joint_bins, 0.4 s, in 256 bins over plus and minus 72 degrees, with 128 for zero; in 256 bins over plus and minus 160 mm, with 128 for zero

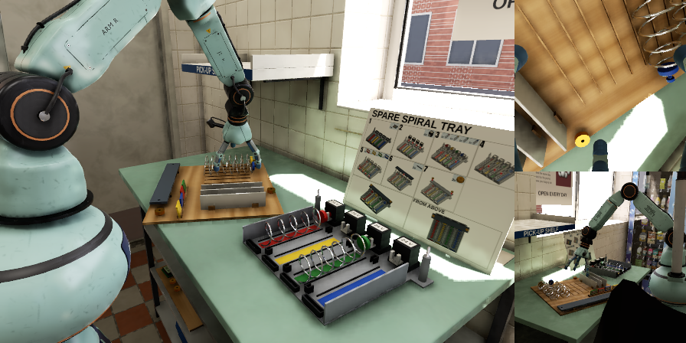R joints -17 39 101 37 26 -23, 517 240 114, 14 35 -93, 98 9 18, 142, tips 0 -79 147, 69 40 146, -68 40 147. Torso joints 313. Base. Camera 8 -653 451, 52 78 -35, 83 -56 0

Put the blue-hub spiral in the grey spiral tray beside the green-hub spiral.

112 135 112 111 127 165 254 128 128 128 128 128 128 128 128 128 128 128 128 128
